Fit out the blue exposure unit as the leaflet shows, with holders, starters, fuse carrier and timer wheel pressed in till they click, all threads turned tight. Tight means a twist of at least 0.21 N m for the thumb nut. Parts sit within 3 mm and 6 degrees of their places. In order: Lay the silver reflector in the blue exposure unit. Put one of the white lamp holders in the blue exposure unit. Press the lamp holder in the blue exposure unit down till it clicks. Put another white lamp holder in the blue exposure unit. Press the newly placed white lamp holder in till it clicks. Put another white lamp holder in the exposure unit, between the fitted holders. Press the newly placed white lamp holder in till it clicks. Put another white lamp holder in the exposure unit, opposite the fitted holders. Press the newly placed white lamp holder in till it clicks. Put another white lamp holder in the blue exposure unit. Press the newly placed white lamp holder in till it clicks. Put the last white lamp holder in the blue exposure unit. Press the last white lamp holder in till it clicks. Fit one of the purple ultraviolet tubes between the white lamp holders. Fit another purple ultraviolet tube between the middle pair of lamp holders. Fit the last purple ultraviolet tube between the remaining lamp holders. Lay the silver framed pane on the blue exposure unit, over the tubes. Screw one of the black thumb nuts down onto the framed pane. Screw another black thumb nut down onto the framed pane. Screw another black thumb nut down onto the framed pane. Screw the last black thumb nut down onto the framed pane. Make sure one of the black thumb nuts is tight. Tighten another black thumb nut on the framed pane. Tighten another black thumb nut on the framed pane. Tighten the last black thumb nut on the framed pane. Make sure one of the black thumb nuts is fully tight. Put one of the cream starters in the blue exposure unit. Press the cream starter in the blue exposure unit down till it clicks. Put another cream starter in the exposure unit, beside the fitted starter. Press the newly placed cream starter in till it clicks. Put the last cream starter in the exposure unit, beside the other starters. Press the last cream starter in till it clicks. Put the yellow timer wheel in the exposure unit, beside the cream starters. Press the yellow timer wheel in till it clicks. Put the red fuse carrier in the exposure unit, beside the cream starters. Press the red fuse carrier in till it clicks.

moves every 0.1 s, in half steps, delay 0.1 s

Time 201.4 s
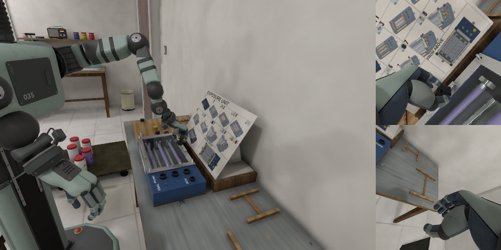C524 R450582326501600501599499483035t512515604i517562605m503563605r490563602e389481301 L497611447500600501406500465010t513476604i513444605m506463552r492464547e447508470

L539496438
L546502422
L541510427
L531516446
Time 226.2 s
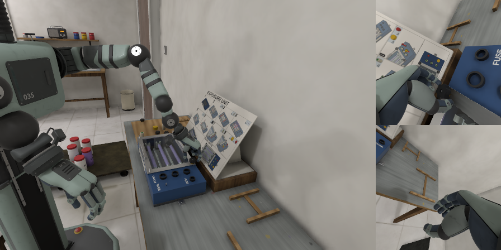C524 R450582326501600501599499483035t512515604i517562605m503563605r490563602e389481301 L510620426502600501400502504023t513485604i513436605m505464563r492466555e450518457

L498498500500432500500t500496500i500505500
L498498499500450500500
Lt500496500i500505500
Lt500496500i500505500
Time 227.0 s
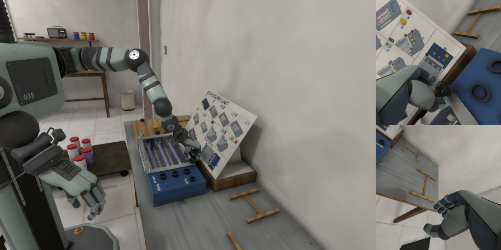C524 R449582326501600501599499483035t512515604i517562605m503563605r490563602e389481301 L510620426501600501404501471013t513479604i513443606m505464563r492466555e450522450

L496500501500574500500t500497499i501507498
L497496505500556498500t501487496i503518495m500500498r500500499
Lt501478492i504528490m500500497r500500497
Lt500474490i505530488
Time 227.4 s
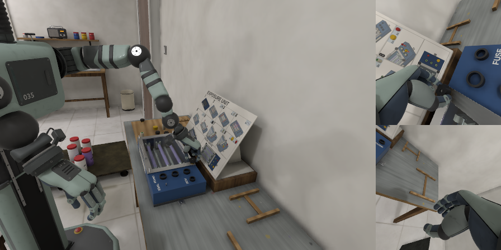C524 R449582326501600501599499483035t512515604i517562605m503563605r490563602e389481301 L510620426502600501400502507011t515477604i513442606m505464562r492466555e450519458

L497496497500502500500m500500497
Lm500500497r500500498
Lr500500498
L496496501500504500500m500500497r500500498
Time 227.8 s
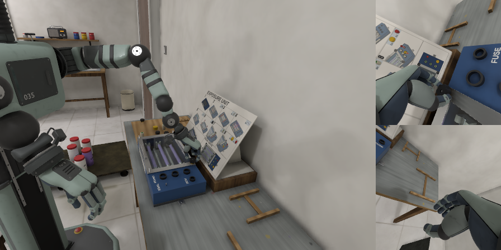C524 R450582326501600501599499483035t512515604i517562605m503563605r490563602e389481301 L510620426502600501400502509010t514476604i512444605m505463559r492466552e450518458

L497498503500528500500
L497498503500548500500m500500497r500500498
L496496501500536500500
hold
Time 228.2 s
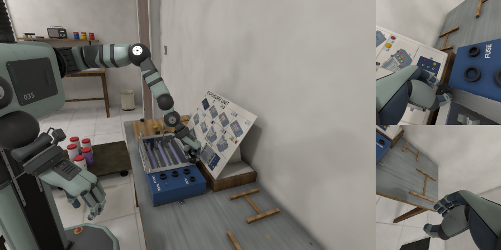C524 R450582326501600501599499483035t512515604i517562605m503563605r490563602e389481301 L510620426502600501404502527010t517476604i512443606m505463555r492466550e450518461

Lt496475489i506529487m500499498r500499498
hold
L496496499498506500500
L498498499498528500500t495476490r499499499
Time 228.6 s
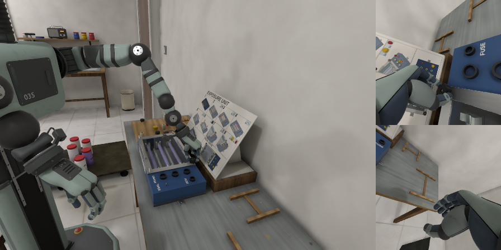C524 R450582326501600501599499483035t512515604i517562605m503563605r490563602e389481301 L510620426502600501405501532010t518476604i512443606m505463553r492465548e450517462

L498496499500548500500
L496496499500536500500
Lt494475489
L499496506500502500500
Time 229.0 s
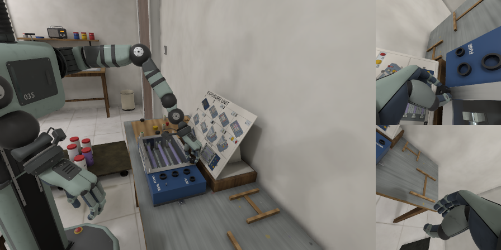C524 R449582326501600501599499483035t512515604i517562605m503563605r490563602e389481301 L510620425502600501416501554009t516475604i512445605m505463553r491464547e450518463

hold
hold
L502496508500526498500
L502496508501548498500
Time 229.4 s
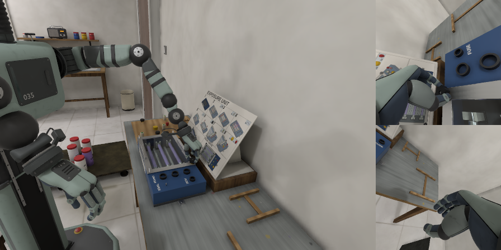C524 R449582326501600501599499483035t512515604i517562605m503563605r490563602e389481301 L510620425502600500416501555008t515475604i513445605m505463553r491464547e450518464

L502496508502536500500
hold
Lt493477490i505527488
hold
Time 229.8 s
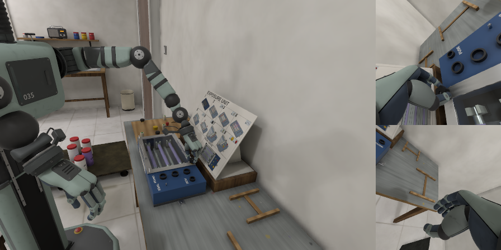C524 R450582326501600501599499483035t512515604i517562605m503563605r490563602e389481301 L510620425502600500432501573007t517474603i513446605m505463553r491464547e450520464

Lt496483494i504521492
Lt497494498i501507498
L504494507t500501500i499500500
Li499499500
Li500499500
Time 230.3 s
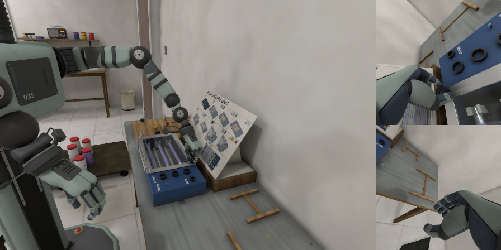C524 R449582326501600501599499483035t512515604i517562605m503563605r490563602e389481301 L510620425502600500432501573010t519476604i513444605m505463553r491464547e450520465

L501496506t498500500
Lt498502500i500498500
Lt496508500i499493500m500501503r500501502
Lt494512500i500489499m500501506r501502505
Lt493512500i500493500m500502506r501502507
L499496502t496506500m500500505
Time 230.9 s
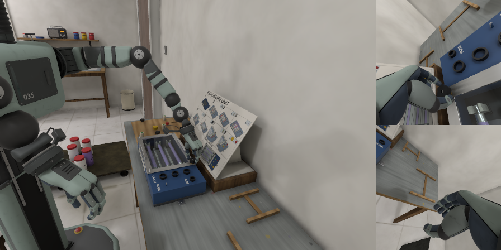C524 R449582326501600501599499483035t512515604i517562605m503563605r490563602e389481301 L510620426502600501432501573019t516482604i512437605m505463555r491465549e450520465

L496484501t499501500m500500504r500500504
L495470505i500501500m500499503
L489462523500498500500t500498501
L478462548500496500500r500500501
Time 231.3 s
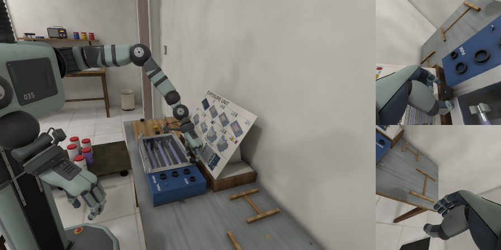C524 R450582326501600501599499483035t512515604i517562605m503563605r490563602e389481301 L510617426502600501431501573026t513488604i513434605m505464561r492466555e449517465

L468474575500492500500m500500501e481466560
L462488593498490500500
L459498600500488500500
L459500598500488500500
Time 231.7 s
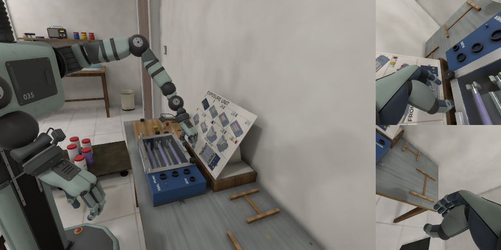C524 R449582326501600501599499483035t512515604i517562605m503563605r490563602e389481301 L504611441502600501428501569025t513487605i513435605m505464562r492466555e445509478

L459498598500488500500
L459498598500490500500
L458500602500490500500
L458500602500488502500
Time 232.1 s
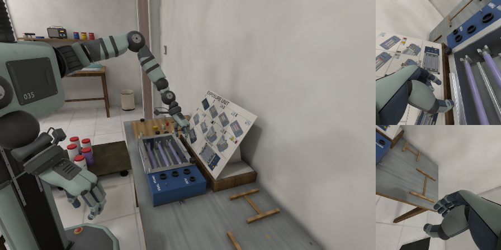C524 R450582326501600501599499483035t512515604i517562605m503563605r490563602e389481301 L496611463502600501422501562025t513487605i513435605m505464562r492466555e438506492

L458500600500488502500
L459500598500488500500
L459506598500488500500
L460514593500490500500e461518544
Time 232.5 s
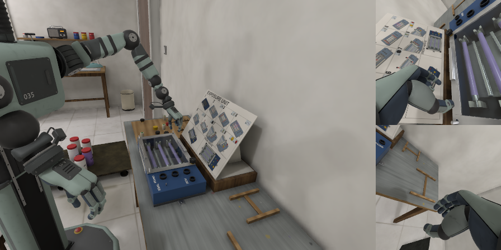C524 R450582326501600501599499483035t512515604i517562605m503563605r490563602e389481301 L486612486502600501416501555025t513487605i513435605m505464562r492466555e428505505

L461526595500488500500e461530544
L462534593500488500500e467536536
L465542586502490500500e474546531
L469550579502490500500
